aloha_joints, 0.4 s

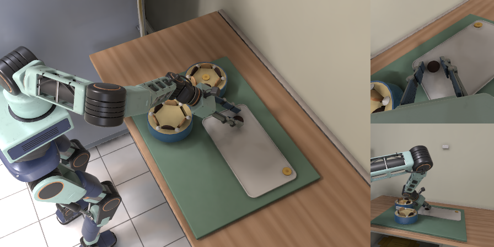R joints -102 -70 -124 114 -153 49 -69, 575 -360 50, 65 -46 -61, -57 -82 0, 51. Torso joints 392. Camera -89 -897 1180, 36 45 -82, 79 -62 1
[-1.784, -1.223, -2.161, 1.990, -2.672, 0.851, -1.206, 0.37, 0.392]

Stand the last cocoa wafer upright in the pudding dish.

[-1.788, -1.243, -2.169, 1.980, -2.690, 0.853, -1.203, 0.37, 0.392]
